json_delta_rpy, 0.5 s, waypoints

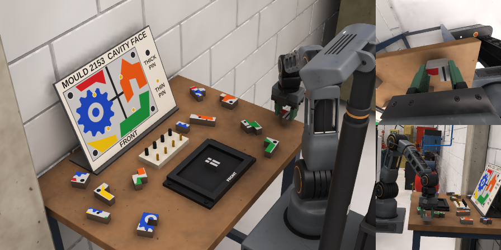R 311 -290 41, 0 -1 -100, -100 -1 0, 43. Base. Camera -335 1098 1165, 48 -63 -62, -80 -60 -2

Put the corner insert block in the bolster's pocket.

{"arm": {"position": {"x": 20.9, "y": 65.2, "z": 34.4}, "rotation": {"roll": -0.4, "pitch": -0.2, "yaw": 18.0}, "grip": 0.34}, "base": {"forward": 0.2, "left": 0.0, "turn_left": 0.0}}
